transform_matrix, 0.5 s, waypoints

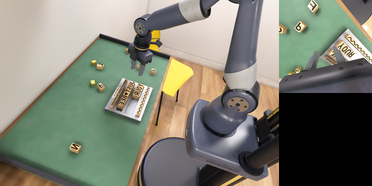R 473 -99 87, 0 1 -100, -84 54 1, 46. Base. Camera 351 536 627, 9 -68 -73, -94 -29 15
matrix: -0.539 -0.842 -0.003 0.473 -0.842 0.539 0.013 -0.099 -0.009 0.009 -1.000 0.087; gripper: 0.046
base: 0.000 0.000 0.000

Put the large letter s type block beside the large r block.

matrix: -0.960 -0.279 0.003 0.523 -0.279 0.960 0.005 -0.231 -0.004 0.004 -1.000 0.068
